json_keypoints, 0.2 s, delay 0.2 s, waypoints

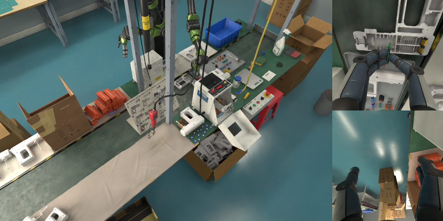R -4 -462 994, -4 -30 -95, 99 -14 0, 126, tips 0 -75 146, 12 74 147, -12 74 147. L 510 -49 817, 6 0 -100, -100 -2 -6, 0, tips 0 10 145, 12 -7 146, -12 -7 147. Base. Camera 1433 -1156 2251, -45 37 -81, 64 77 0
{"right": {"points": [1.1, -425.3, 1107.7, -76.0, -451.9, 993.3, 68.7, -471.7, 993.7], "thumb": [0.0, -74.9, 145.6], "index": [11.5, 73.7, 146.7], "middle": [-11.5, 73.7, 146.7]}, "left": {"points": [503.6, -49.5, 937.3, 500.4, -49.4, 816.9, 520.4, -49.0, 818.0], "thumb": [0.0, 9.9, 144.9], "index": [11.5, -7.3, 146.4], "middle": [-11.5, -7.0, 146.7]}, "base": [0.0, 0.0, 0.000]}

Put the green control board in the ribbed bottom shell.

{"right": {"points": [-0.2, -424.3, 1108.0, -76.7, -451.3, 993.4, 68.1, -470.7, 994.4], "thumb": [0.0, -74.8, 145.6], "index": [11.5, 73.6, 146.8], "middle": [-11.5, 73.6, 146.8]}, "left": {"points": [501.7, -63.7, 931.4, 496.9, -63.8, 811.1, 516.8, -62.7, 812.0], "thumb": [0.0, -2.1, 139.6], "index": [11.5, 2.5, 142.3], "middle": [-11.5, 2.9, 141.7]}, "base": [-0.2, -0.2, 0.000]}
